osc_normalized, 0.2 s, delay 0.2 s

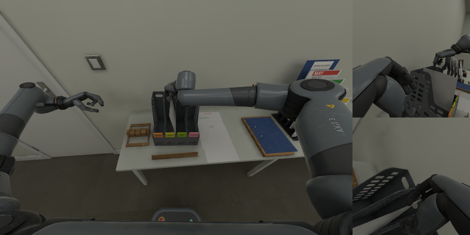R 662 27 313, 22 -8 -97, 79 60 13, 16, tips 17 24 124, 26 69 125, 6 44 75, -13 40 66. L 570 406 331, -16 -80 -57, -81 44 -39, 22, tips 16 -27 123, 25 -66 124, 6 -66 125, -13 -40 66. Base. Head 1 48. Camera 130 1 742, 67 1 -74, 1 -100 0

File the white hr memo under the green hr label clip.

[-0.084, -0.211, 0.072, -0.112, -0.019, 0.280, 0.67, 0.000, 0.000, 0.000, 0.000, 0.000, 0.000, 0.000, 0.000, 0.000, 0.000, 0.000, 0.000, 0.000, 0.000, 0.000, 0.000, 0.000, 0.000, 0.54, 0.000, 0.000, 0.000, 0.000, 0.000, 0.000, 0.000, 0.000, 0.000, 0.000, 0.000, 0.000, 0.000, 0.000, 0.000, 0.000, 0.000]
